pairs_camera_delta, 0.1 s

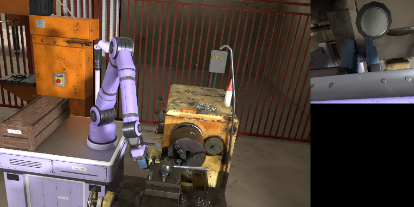R -55 291 1289, 28 91 31, -10 35 -93, 16. Camera 1810, 8 -93 -35

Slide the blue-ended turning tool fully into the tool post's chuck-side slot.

position x=-2 y=+5 z=-8 rotation rx=-0.1 ry=+0.1 rz=-0.2 grip=-16
